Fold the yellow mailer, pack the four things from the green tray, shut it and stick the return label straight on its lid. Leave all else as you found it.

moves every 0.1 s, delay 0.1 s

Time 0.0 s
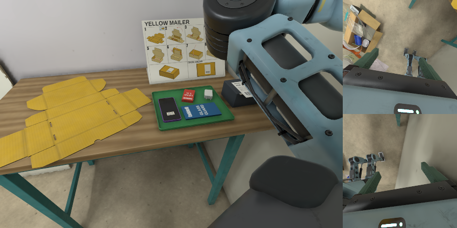C541 R599554308499600500582500558110e525514323 L385548241500600500582500557110e388500163 E464541

hold
B501501499
B503505496
B506509492
B510514488
B514518484
B517522480
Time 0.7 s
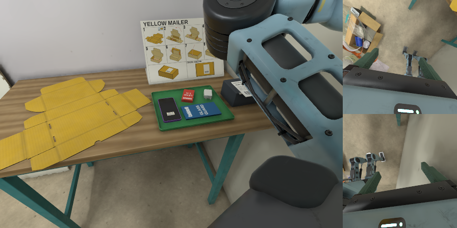C541 R599554308499600501582500558110e525514323 L385548241499600500582500557110e386500165 E464541

B519526476
B521529474
B523532472
B525534470
B526535468
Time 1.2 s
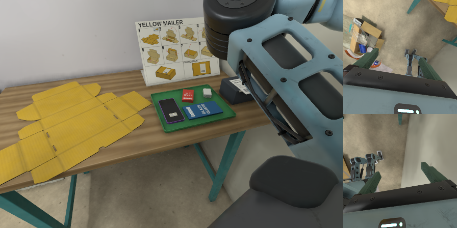C541 R599554308499600501582500558110e524514323 L385548241499600500582500557110e384500165 E464541

B527535467
B527536466
B527537467
B527537467
B526535469
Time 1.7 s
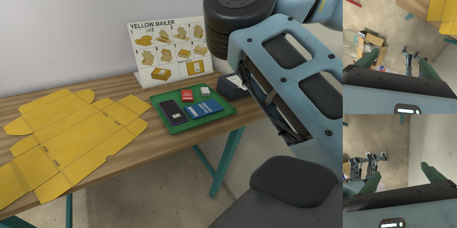C541 R599554308499600501582500558110e525514323 L385548241500600500582500557110e385500165 E464541

B525533470
B523530472
B521528474
B518525478
B515521481
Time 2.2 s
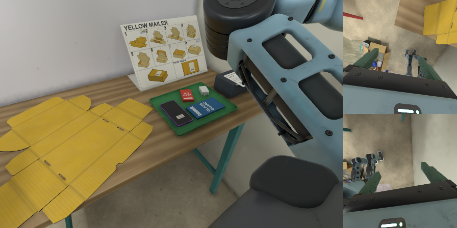C541 R599554308499600501582500558110e525514323 L385548241500600500582500557110e386500164 E464541

B512517484
B509513488
B506509493
B503504497
hold
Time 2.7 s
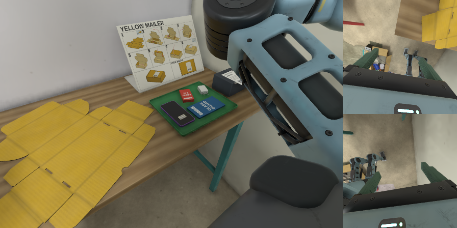C541 R599554308500600501582500558110e526514323 L385548241500600500582500557110e388500164 E464541

hold
hold
hold
E501500
E514504
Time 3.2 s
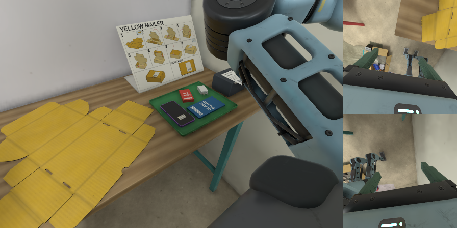C541 R599554308499600500582500558110e526514323 L385548241500600500582500557110e388500164 E464541

E542510
E575519
E602525
E610528
E599525
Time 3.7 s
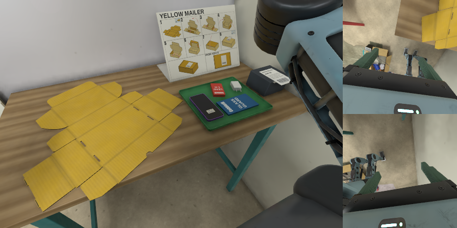C546 R619553273500600501596500529110e554513311 L395546277500600500596500528110e373498203 E483546

E568517
hold
hold
hold
hold
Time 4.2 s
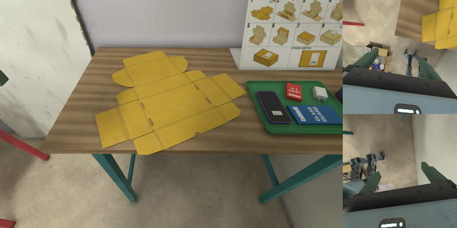C550 R627551237500600501600500500110e575511292 L413545306500600500600500499110e371497242 E500550

hold
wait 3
L498500499
L495501498
L492502497500500499500
L490504495e495503491
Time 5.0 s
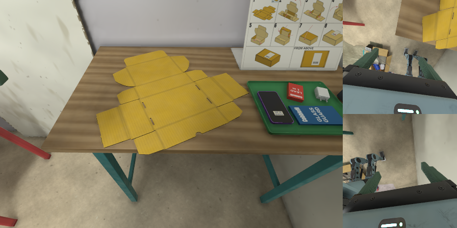C550 R627551237500600501600500500110e575511292 L411545306500600500600500499110e369498241 E500550

L488505494499500498500e494503489
L486505492e492506488
L484507491499500498500e491508486
L483509490499500497500e490511484
L483511489499501496500e489513484
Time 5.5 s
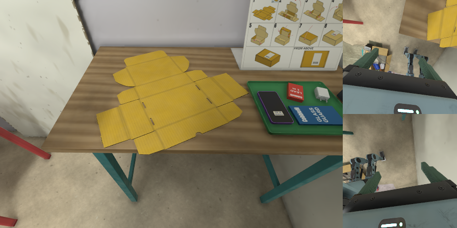C550 R627551237500600501600500500110e575511292 L403548301504600499600496499110e365502234 E500550

L484514488499502495500e488516483
L486516487499502495500e488518483
L487518486499503494500e488522484
L490520486499504493500e489523485
L494523487499505492500e490525488
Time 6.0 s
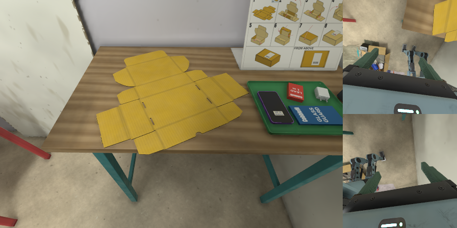C550 R627551237500600501600500500110e575511292 L396558294516599497599484494110e358513225 E500550

L498524488499506492500e490528489
L502526489499507491500e491531492
L507526491499506490500e492534494
L511526495499504490500e494534499
L514524498499502491500e496533503
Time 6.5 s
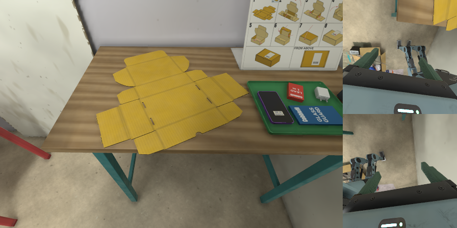C550 R627551237500600501600500500110e575511292 L398571289532594493593467484110e354530221 E500550

L517522502498499492500e498534508
L519520507497495492500e499534512
L520518510495492493500e501530515
L522514514495490495500e504528520
L525512517494488496500e506526524
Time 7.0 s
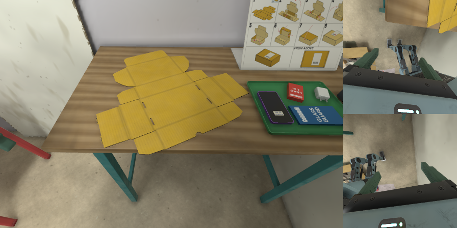C550 R627551237500600501600500500110e575511292 L408582293545589491589454496110e354547229 E500550

L526511519492487497500e507521526
L526507520492487499500e508515528
L528505520492487500500e510512530
L529504520492488501500e511509531
L530502519493489503500e513504533
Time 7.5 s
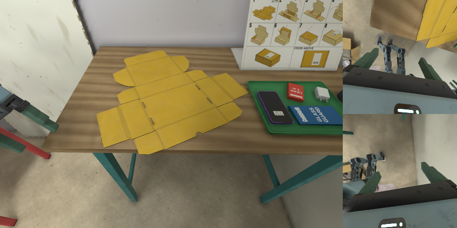C550 R627551237500600501600500500110e575511292 L423586304550586489585454524110e359556244 E500550

L530500518494489504500e513500531
L529499517494490505500e515497532
L528498516495490506500e516493532
L527497515496491507500e516490530
L524496514497491508500e516487528
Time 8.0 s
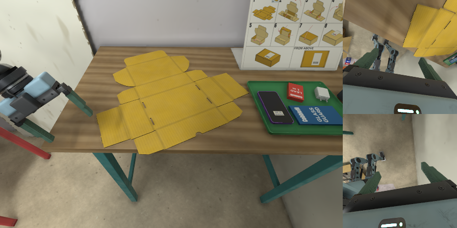C550 R627551237500600501600500500110e575511292 L438585313542590489583467545110e367553262 E500550

L522496513498491508500e516486525
L520495512499491508500e515484522
L517495511499492508500e515484520
L515495509500492508500e515484518
L513495509501492508500e513482515
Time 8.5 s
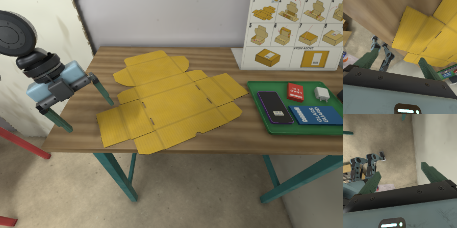C550 R627551237500600501600500500110e575511292 L449583319530595492579480559110e376545274 E500550

L510495508501493508500e512482513
L508495508501493507500e510484510
L507496507502494506500e509485508
L506497506502495505500e510487508
L504496505502495505500e508488506
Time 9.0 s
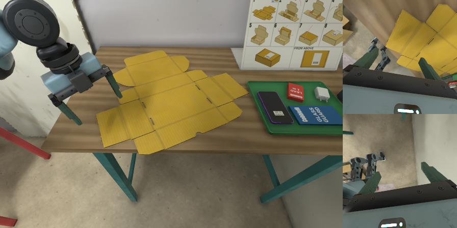C550 R627551237500600501600500500110e575511292 L453581323518598497573488568110e382536279 E500550

L503496504502496504500e507491505
L502498503501498502500e503494502
L501499502501499501500
L500500501500499501500
hold
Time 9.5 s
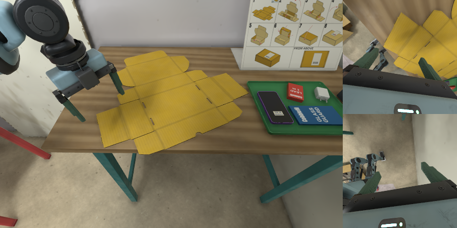C550 R627551237500600501600500500110e575511292 L454580324514599500570490571110e384533281 E500550

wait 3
R500500499
R501500498499500500500
R502499497498501499500
R502499495497501499500e504506501
R503498493497501499500e506509503
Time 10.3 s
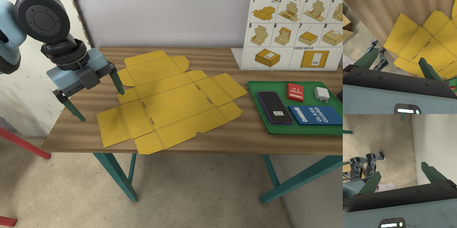C550 R627551236501600499600499499110e576512292 L454580324514599500570490571110e384533281 E500550

R504498492496502498500e507511503
R504497491495502498500e507512503
R504497490494502498500e507513503
R504496489494502497500e509514502
R505494487493503496500e512518502
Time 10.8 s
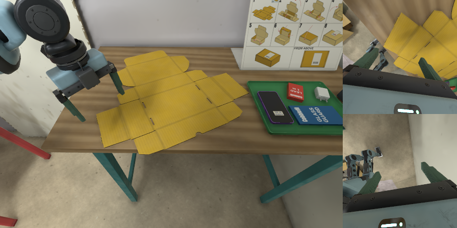C550 R629549231504599490600496496110e581519293 L454579324514599500570490571110e384533281 E500550

R505493486492503496500e512519502
R505492486491503497500e512518501
R505490485490503496500e513521501
R505488484489503495500e514523500
R504487484488503495500e516523497
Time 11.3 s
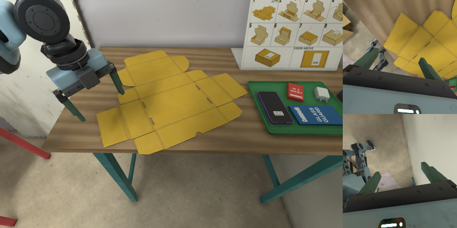C550 R632545223510596473599487492110e588529294 L454579324514599500570490571110e384533281 E500550

R503485484487503495500e516526497
R503482484486504495500e517527496
R502480485485504495500e517528495
R501478487484503494500e519528491
R500476488484503494500e520529490
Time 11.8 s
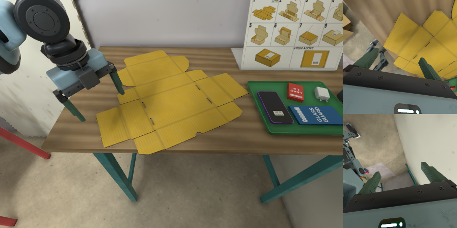C550 R633535215516584449596475490110e597544291 L454579324514599500570490571110e384533281 E500550

R498473490483504493500e520529488
R497471493481504493500e519529486
R496470497480503493500e520529483
R494469501479503493500e521529480
R492468504478503493500e521527478
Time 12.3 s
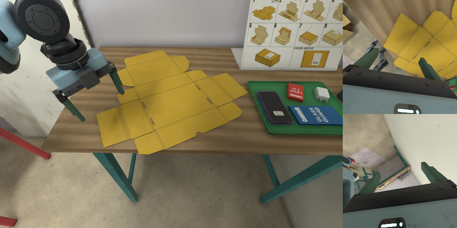C550 R632520212522559422592460496110e608560283 L454579324514599500570490571110e384533281 E500550

R491467508478504493500e522525476
R489468514477504493500e521523474
R487469519476504493500e520522472
R486471524475503493500e521521469
R485474529474503492500e521518467
